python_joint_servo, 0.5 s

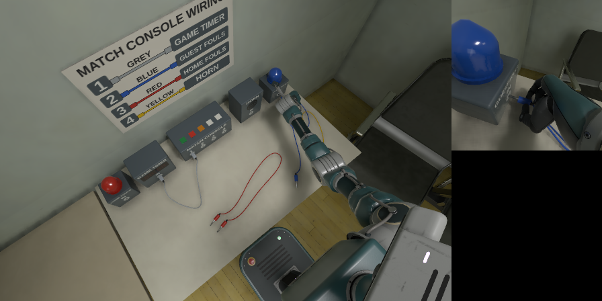R joints 33 19 4 49 -24 -58 98, 646 -483 30, 41 -3 -91, -5 -100 1, 3, tips 18 33 106, 18 59 108, 7 45 66, -10 42 59, -22 41 54. Torso joints 771. Base. Camera 251 127 1042, 33 -19 -92, -60 -80 -4
arm.servo_j([0.578, 0.338, 0.074, 0.850, -0.418, -1.013, 1.714])
arm.gripper.move(0.003)
arm.move_thumb(0.018, 0.033, 0.106)
arm.move_index(0.018, 0.059, 0.108)
arm.move_middle(0.007, 0.045, 0.066)
arm.move_ring(-0.010, 0.042, 0.059)
arm.move_little(-0.022, 0.041, 0.054)
torso.move(0.771)
base.move(0.000, 0.000, 0.000)

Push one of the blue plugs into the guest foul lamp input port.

arm.servo_j([0.616, 0.335, 0.065, 0.789, -0.433, -0.991, 1.727])
arm.gripper.move(0.000)
arm.move_thumb(0.019, 0.040, 0.103)
arm.move_index(0.020, 0.051, 0.104)
arm.move_middle(0.007, 0.045, 0.064)
arm.move_ring(-0.010, 0.042, 0.058)
arm.move_little(-0.021, 0.041, 0.053)
